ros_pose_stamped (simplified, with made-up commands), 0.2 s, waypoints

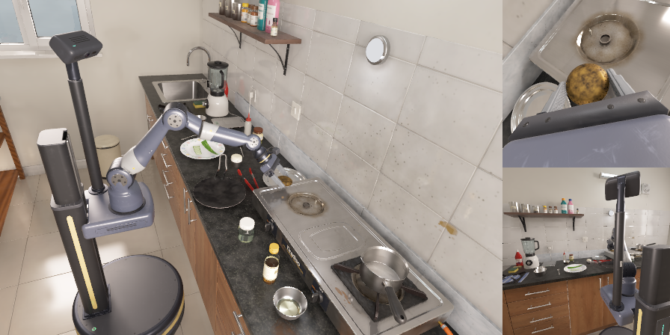R 721 -267 142, 55 -49 -67, -66 -75 0, 77. Base. Camera 71 -1282 931, 37 77 -53, 92 -39 8
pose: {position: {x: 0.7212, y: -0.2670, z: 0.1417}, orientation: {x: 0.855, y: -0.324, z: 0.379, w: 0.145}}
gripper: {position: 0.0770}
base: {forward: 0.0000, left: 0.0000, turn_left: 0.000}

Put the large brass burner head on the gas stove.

pose: {position: {x: 0.7076, y: -0.3110, z: 0.1403}, orientation: {x: 0.843, y: -0.355, z: 0.373, w: 0.159}}
gripper: {position: 0.0670}
base: {forward: 0.0000, left: -0.0002, turn_left: 0.000}
